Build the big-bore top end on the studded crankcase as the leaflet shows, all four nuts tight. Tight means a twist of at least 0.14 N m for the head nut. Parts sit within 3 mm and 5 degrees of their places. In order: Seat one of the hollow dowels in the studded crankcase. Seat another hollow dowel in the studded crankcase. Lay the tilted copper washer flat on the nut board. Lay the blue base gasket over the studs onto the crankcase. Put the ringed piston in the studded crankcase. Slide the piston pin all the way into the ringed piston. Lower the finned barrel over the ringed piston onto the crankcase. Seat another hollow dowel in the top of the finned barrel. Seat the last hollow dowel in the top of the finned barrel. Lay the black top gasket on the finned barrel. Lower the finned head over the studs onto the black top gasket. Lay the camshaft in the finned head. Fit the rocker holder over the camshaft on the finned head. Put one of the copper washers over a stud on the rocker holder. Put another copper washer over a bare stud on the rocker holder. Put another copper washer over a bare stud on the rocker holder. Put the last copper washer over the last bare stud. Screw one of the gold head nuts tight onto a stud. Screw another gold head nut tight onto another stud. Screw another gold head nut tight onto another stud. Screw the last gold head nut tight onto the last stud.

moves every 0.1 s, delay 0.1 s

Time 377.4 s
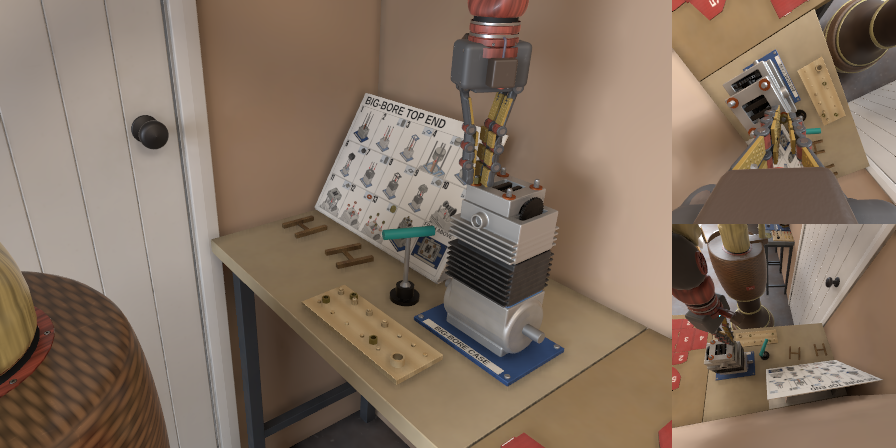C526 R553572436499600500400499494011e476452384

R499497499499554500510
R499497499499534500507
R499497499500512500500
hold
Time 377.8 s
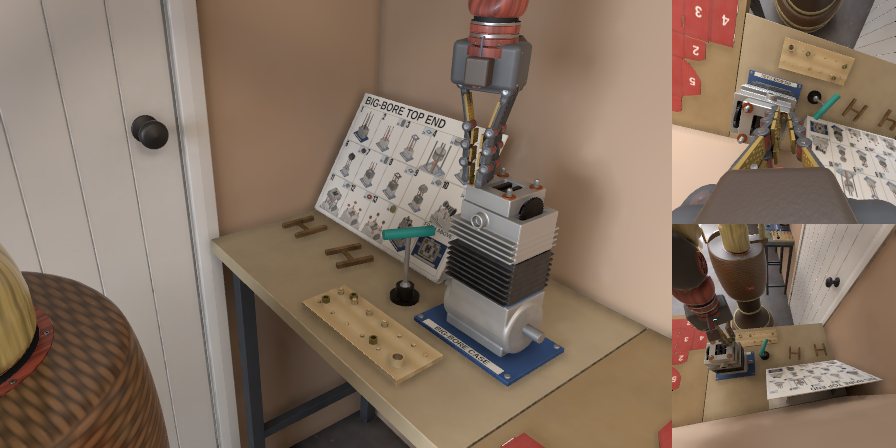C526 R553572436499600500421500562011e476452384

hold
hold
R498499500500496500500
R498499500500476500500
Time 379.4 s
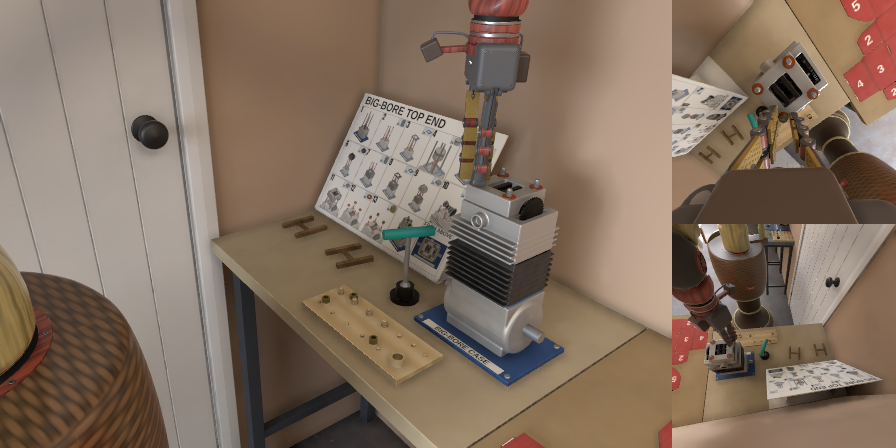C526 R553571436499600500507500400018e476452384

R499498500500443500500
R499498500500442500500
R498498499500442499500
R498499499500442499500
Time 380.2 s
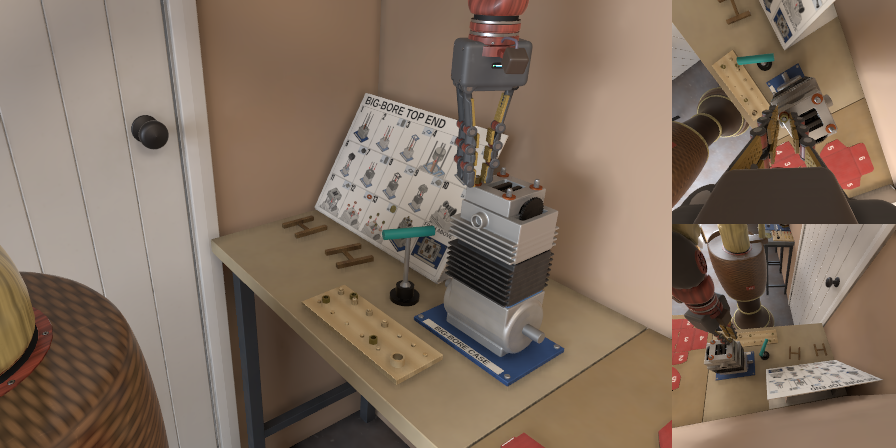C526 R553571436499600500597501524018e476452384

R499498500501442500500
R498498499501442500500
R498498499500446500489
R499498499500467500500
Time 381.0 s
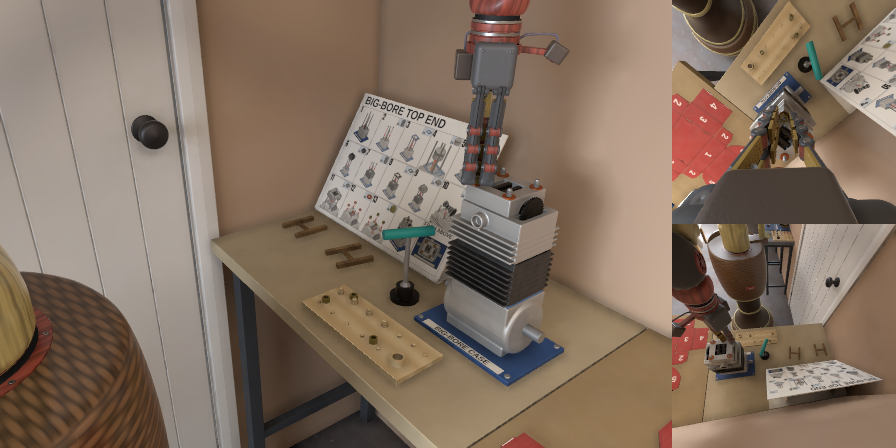C526 R553571436499600500515500599012e477452384

hold
hold
hold
hold
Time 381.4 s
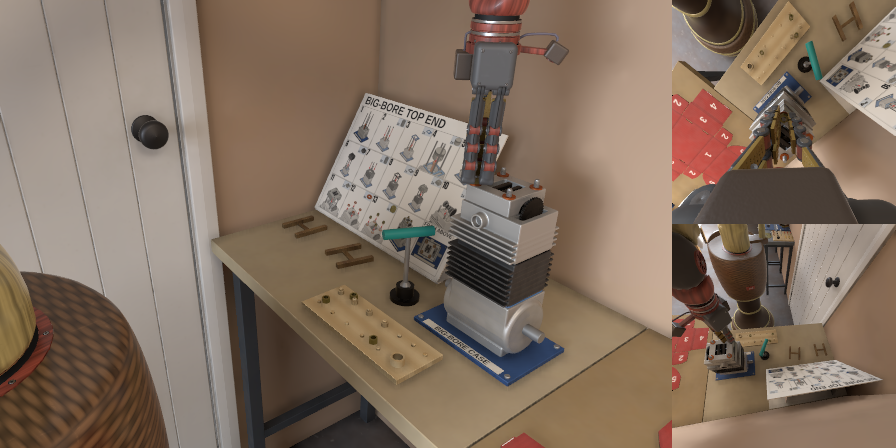C526 R553571436499600500515500599011e477452384

R498499499500504500500
R498499499500525500500
R498499499500546500500
R498499499500556500500
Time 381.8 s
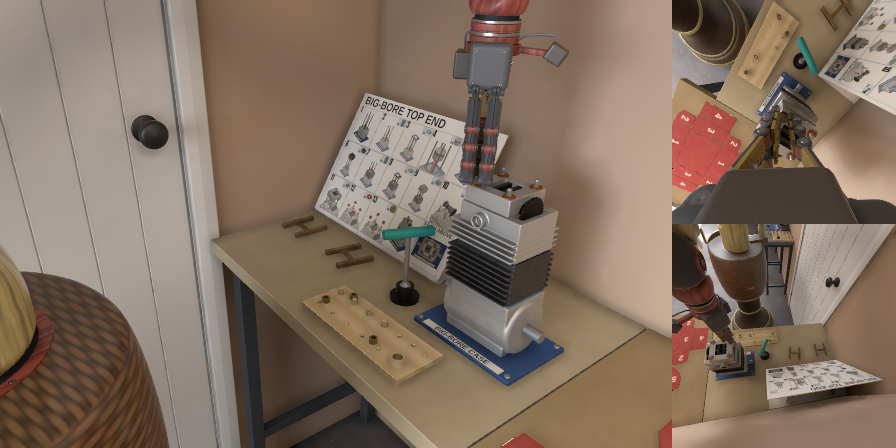C526 R553571436499600500540500592011e476452384

R498499499499557500500
R498499499499557500500
R498499499500558500500
R498499499500558500500
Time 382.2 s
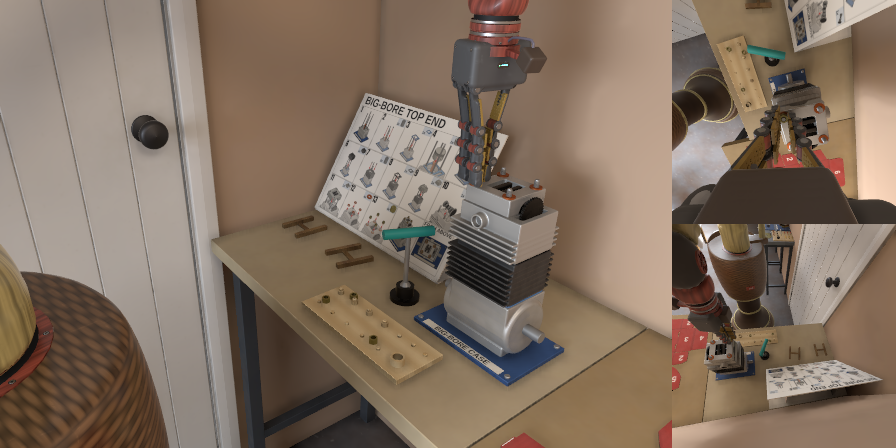C526 R553571436500600500596500530011e476452384

R498499499500558500500
R498499499500558501500
R498499499500558501500
R498499499500557500500
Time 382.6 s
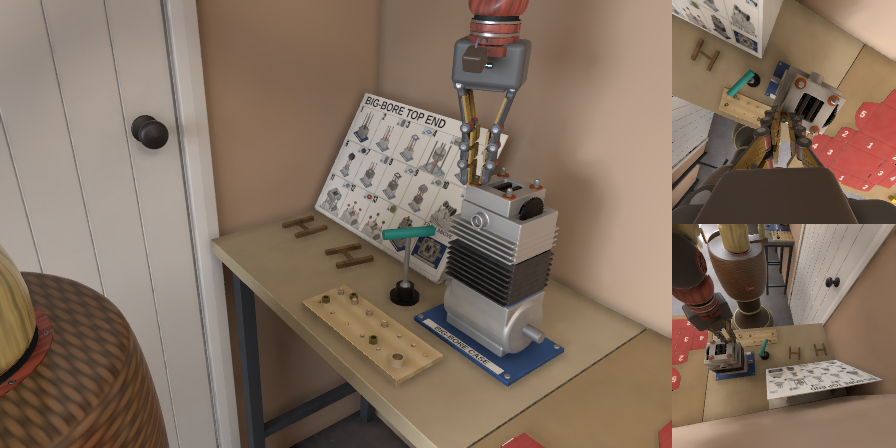C526 R553571436499600500584500445011e476452384

R498499499500557500500
R498499499500558500500
R498499499500558500500
R498499499500558500500
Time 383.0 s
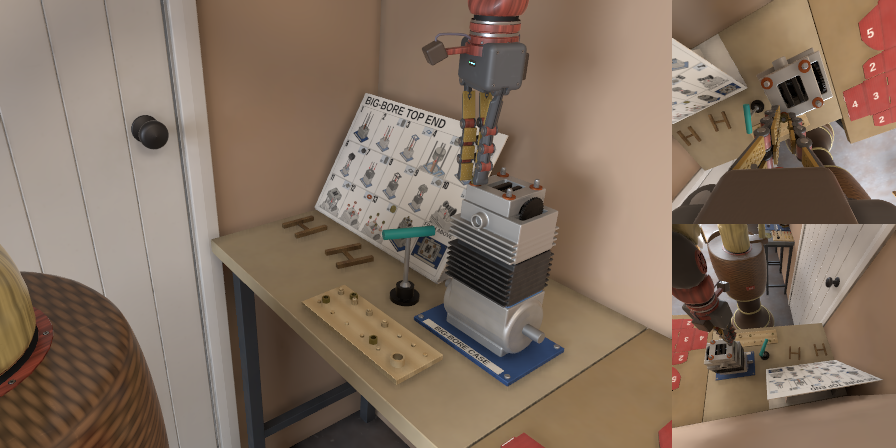C526 R553571436500600500512500401011e476452384

R498499499500558500500
R498499499500558501500
R498499499500558501500
R499499499500559500500
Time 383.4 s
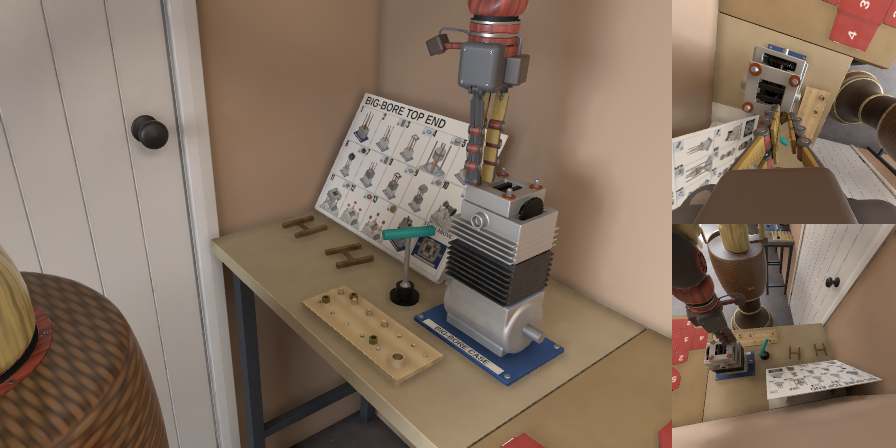C526 R553571436499600500432499426012e476452384

R499499499499559500500
R500498498500558500500
R499498497500554500505
R498498496500534500500
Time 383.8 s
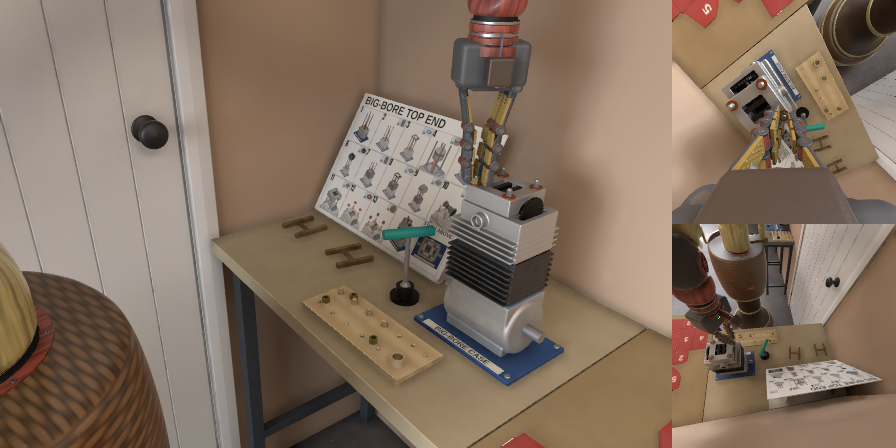C526 R553571437499600500400499504012e476452384

R498498496499513500500
hold
hold
hold
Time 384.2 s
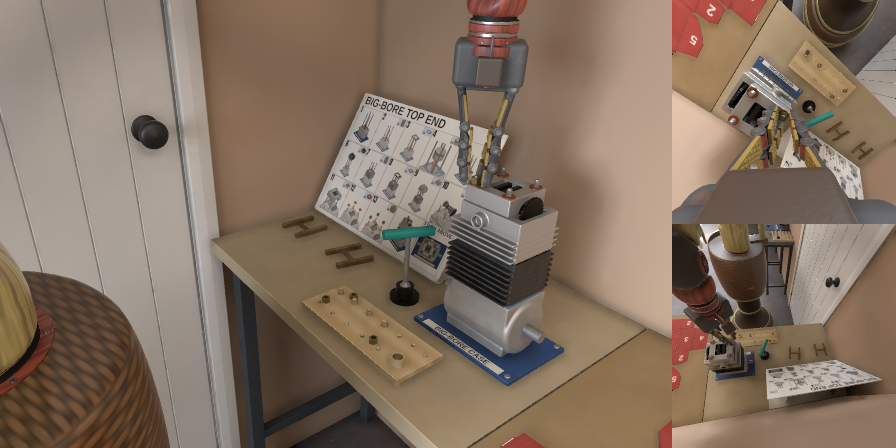C526 R553571437500600500403500524017e476452384

hold
R498498498
R497495499
R495487500500498500500
R490478501500493500500
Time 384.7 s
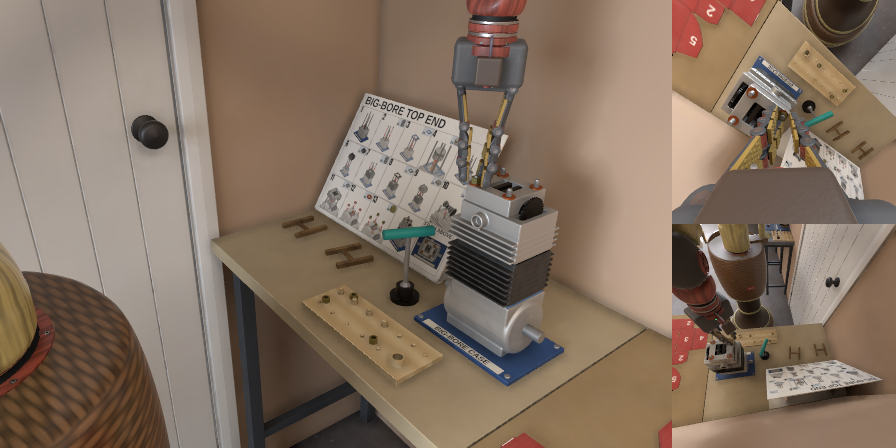C526 R553571437500600500403500524018e476452384

R479477505500477500500
R469487509500461500500
R466498510499453500500
R468501511499451500500
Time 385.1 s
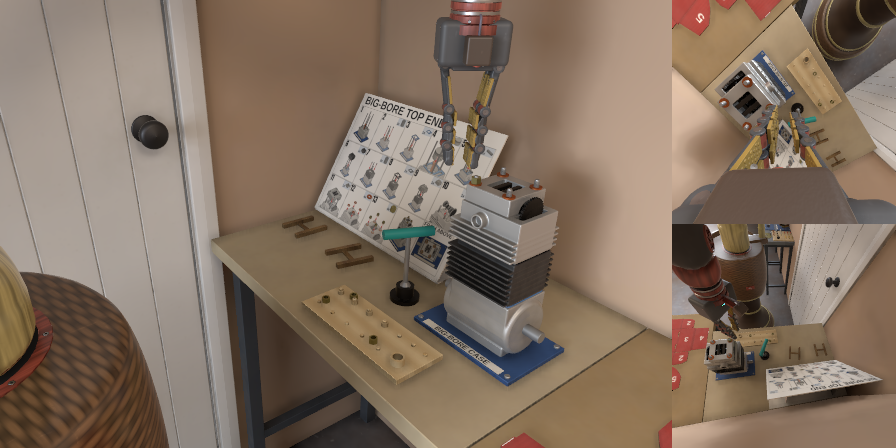C526 R545565439500600500400500492019e470447383

R468500510500451500500
R466498508500451500503
R465497508500451500500
R466498508500451500500
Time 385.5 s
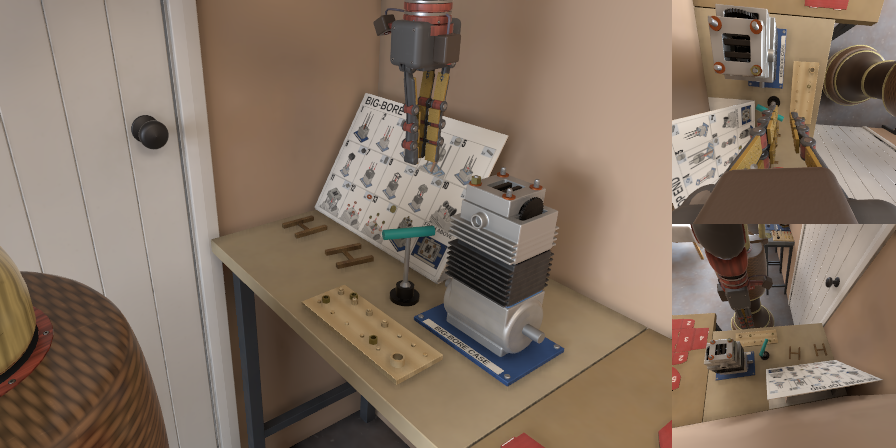C526 R531566444501600499432500427019e462443383

R467499509500451501500
R467499509500452501503
R467502508500452500500
R468507507500451500500
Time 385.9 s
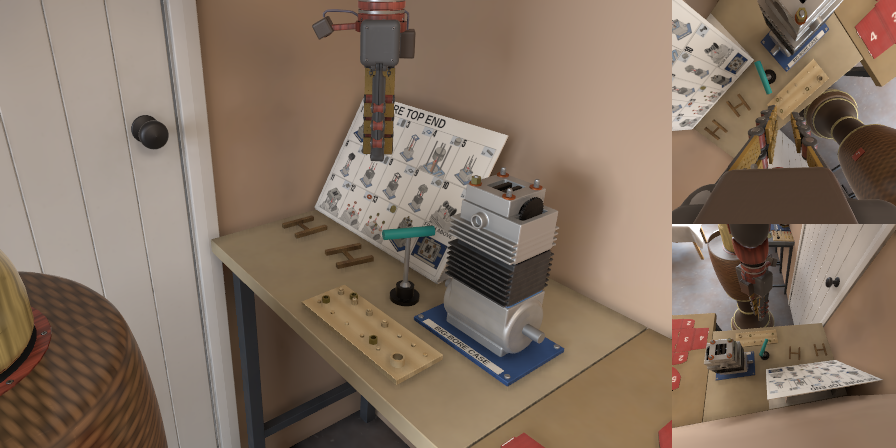C526 R516566448501600500499500400022e454440383

R470512507500451501500
R473517507500451501500
R478522506500451500500
R483527503500451500500
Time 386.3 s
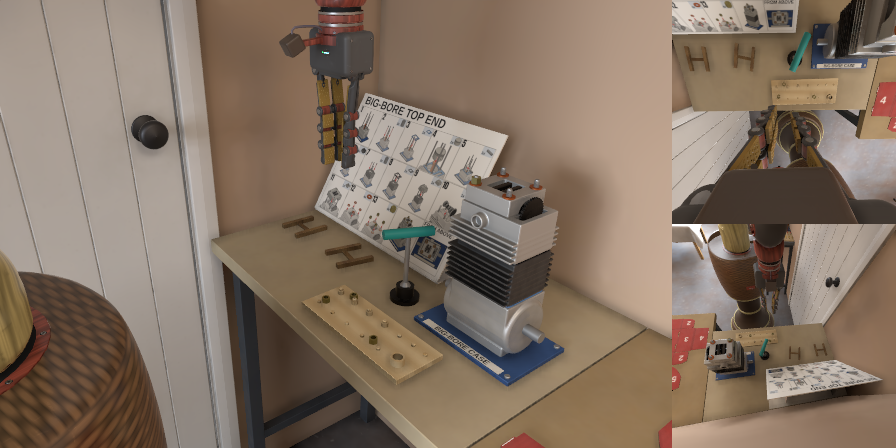C526 R503571452501600500567499426022e449440385

R489530501500452501500
R493532500500452501500
R497532500501451500500
R499532499501451500500
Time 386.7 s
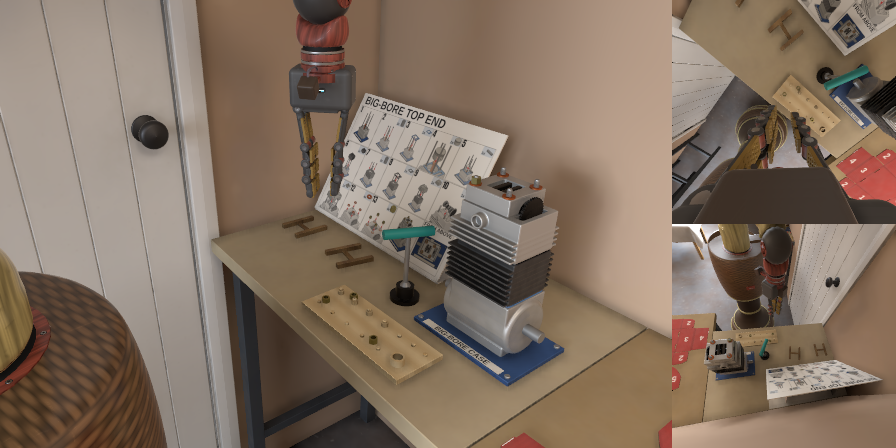C526 R497587453500600500600500500022e452446392

R500532498501451500500
R501532499501451499500
R500533499500451499500
R500533499500451499500
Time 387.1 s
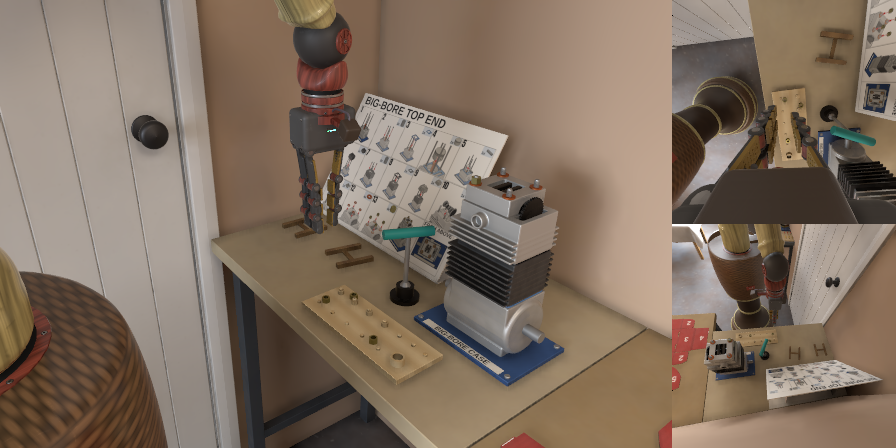C526 R497600453500600500580500560022e456451397

R500532498501451500500
R500532498501451500500
R500532499500452499500
R499531498500455499500
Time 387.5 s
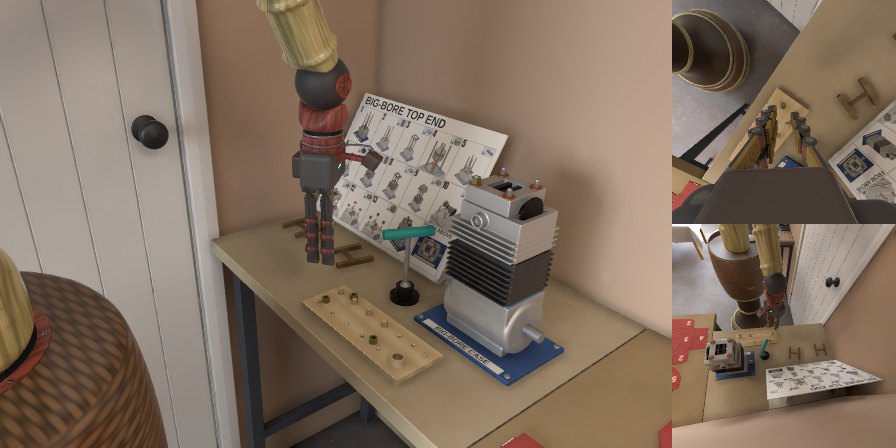C526 R497617453500600500509500600022e461463405

R500527499501469500500
R500522499501484500500
R500513498
hold
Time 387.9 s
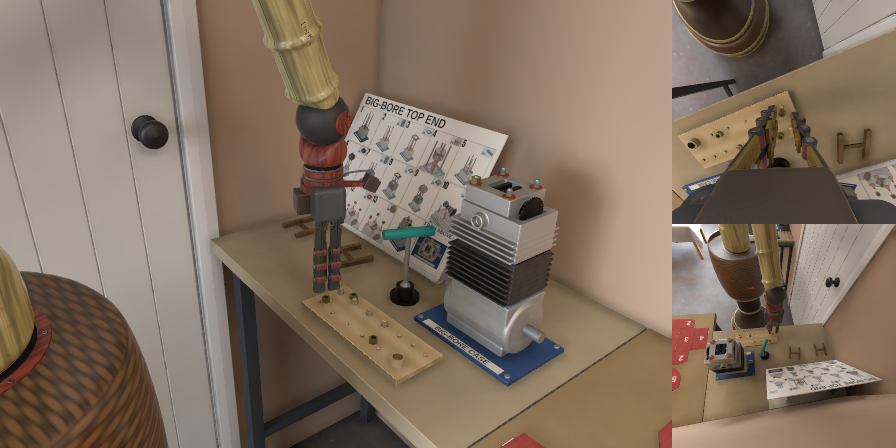C526 R497629453499600500469500595022e464470409

hold
hold
hold
hold
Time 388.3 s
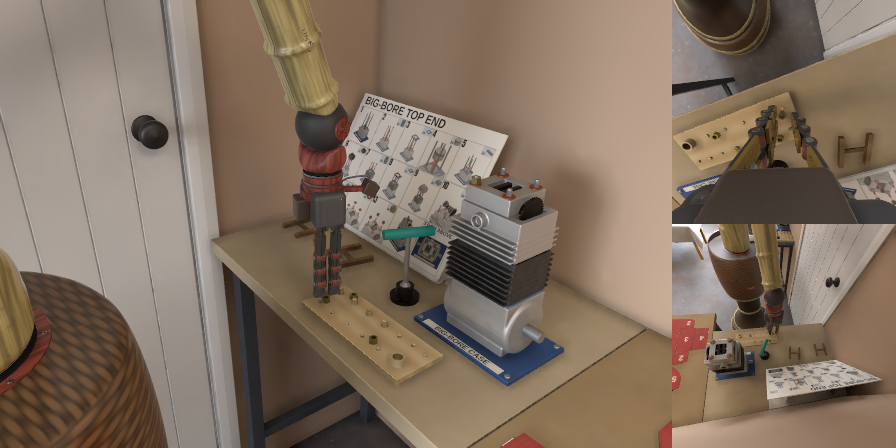C526 R497629453500600500470500595022e464470409

R501499499
R502499499
hold
hold
hold
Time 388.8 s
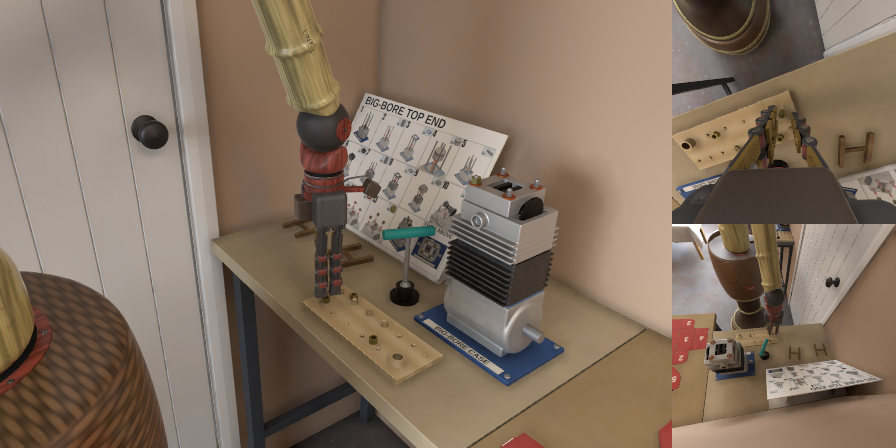C526 R497629453500600500470500595022e465470409

R500503498
R501508497500499500500
R501511497
R500509499
R500505499
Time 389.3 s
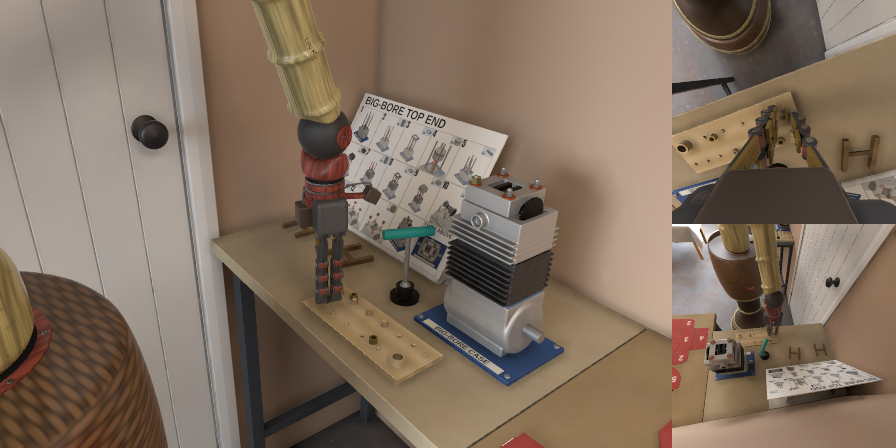C526 R498632453500600500469500595022e466472410

R500500499
hold
R500498498500500500485
hold
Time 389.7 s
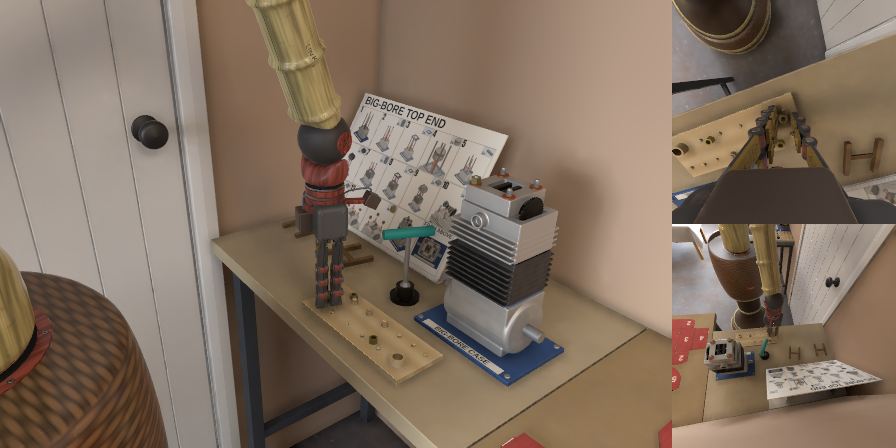C526 R498634453500600500469500595022e466473411

hold
hold
hold
hold
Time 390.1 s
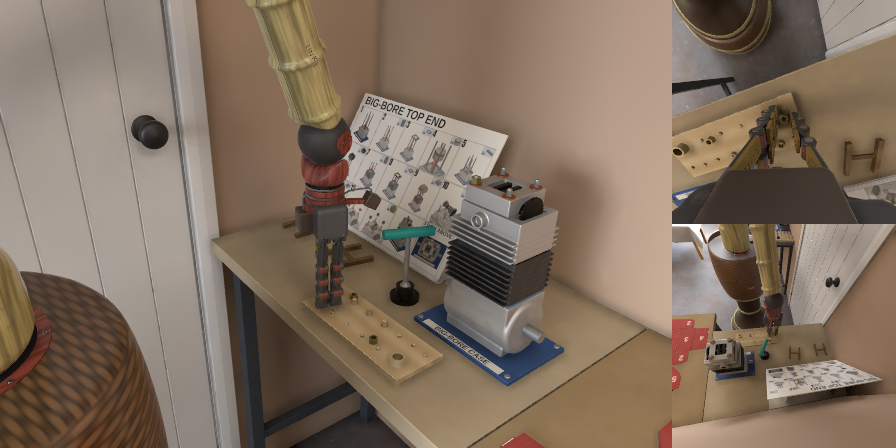C526 R498634453500600500469500595018e466474411

hold
R500498499
hold
hold
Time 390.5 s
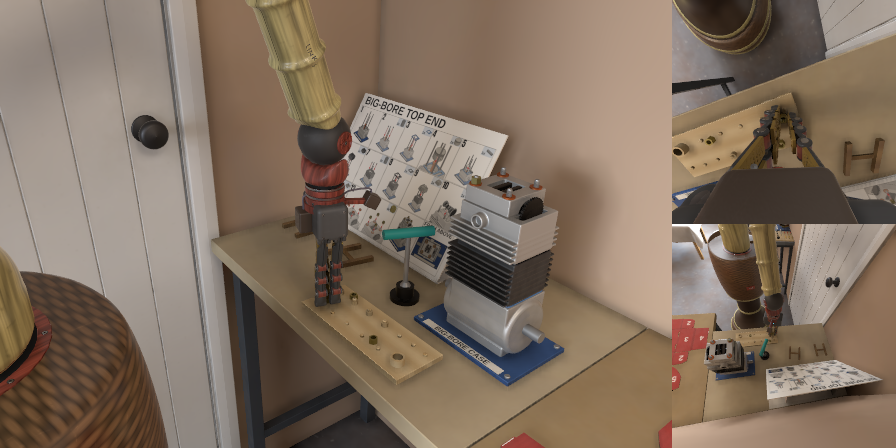C526 R498634453500600500469500595012e466473411

hold
hold
R500486499
R500472499
R500455499
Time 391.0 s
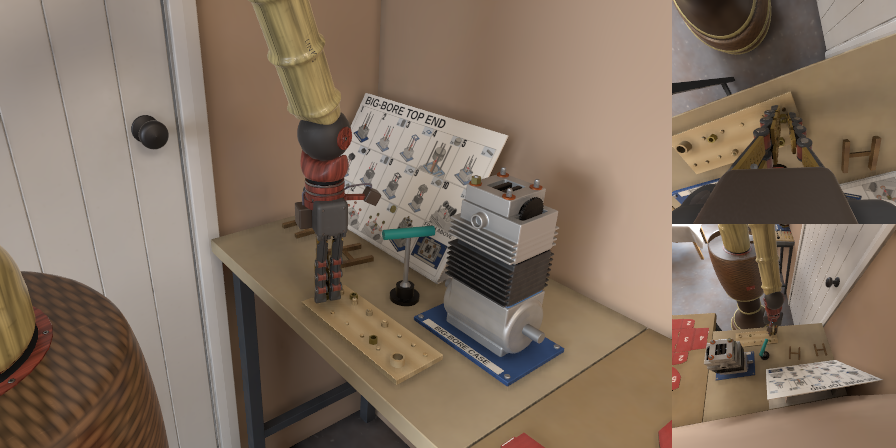C526 R498631453500600500469500595012e466472410

R499444498500501500500
R500436499
R500433499499501501500
R501431499499502501500
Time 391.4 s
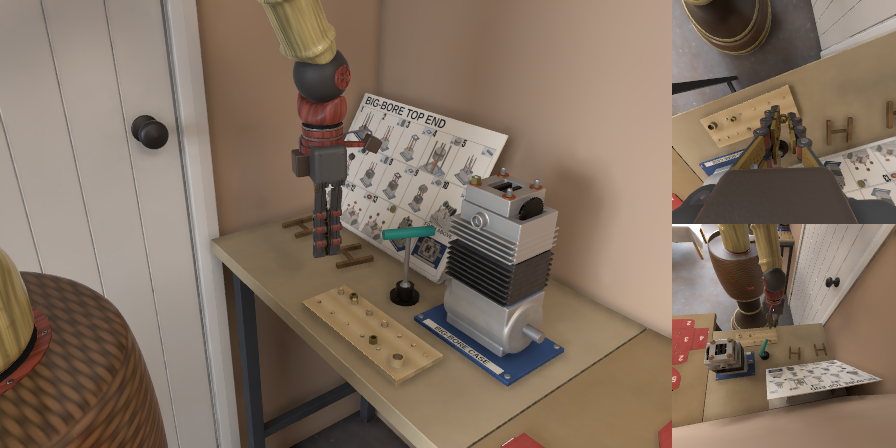C526 R497606453501600501470499595012e459457401

R502432498
R508433496
R518436494499501501500
R536449490
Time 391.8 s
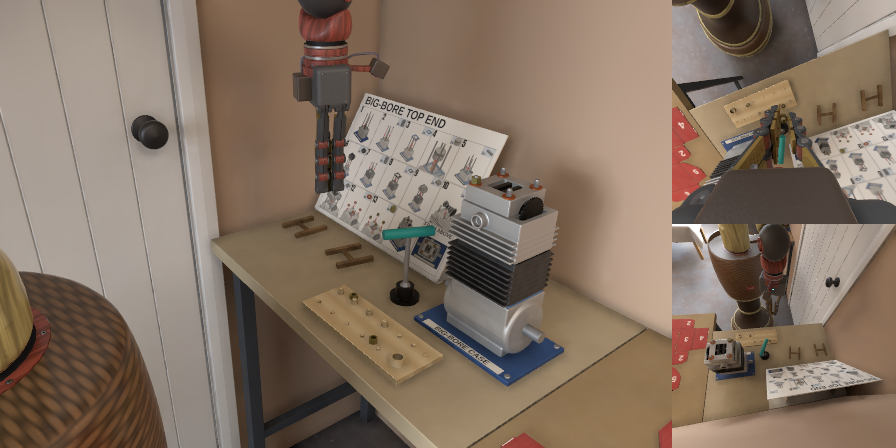C526 R501574452500600500472500596012e449441386

R552464486500502500500
R562481484
R565492482
R565498482499501499500
